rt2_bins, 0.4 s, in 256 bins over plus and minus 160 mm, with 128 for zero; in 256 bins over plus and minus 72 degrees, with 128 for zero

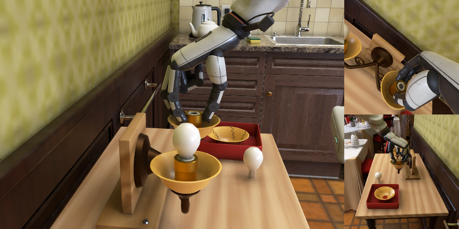R 520 408 160, 0 0 -100, 96 28 0, 30, tips 20 40 176, 34 91 178, 9 92 178, -14 60 80, -31 60 72. Camera 332 1119 413, 30 -90 -33, -95 -32 1

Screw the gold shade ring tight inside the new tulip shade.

0 129 128 129 129 127 65 227 128 128 128 128 128 128 128 128 128 128 128 128 128 128 128
